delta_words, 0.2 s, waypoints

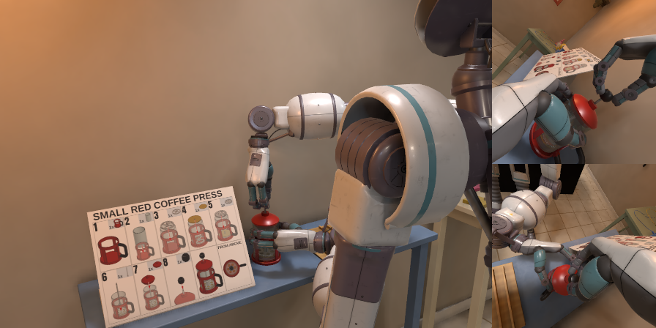R 46 490 1207, 15 94 32, -39 35 -85, 18, tips 21 39 152, 33 77 154, 8 78 153. L 52 592 1198, -56 13 82, 82 -1 57, 81, tips 22 -8 153, 30 -107 155, 6 -112 154. Base. Camera 699, -1 29 96, 100 3 0

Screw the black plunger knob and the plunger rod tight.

R left 1 down 4 away 2 cw 27 close 14t502522493i498490497m500491496 L right 0 tipaway 0 close 15t502480499i500514500m500505500 B500500500
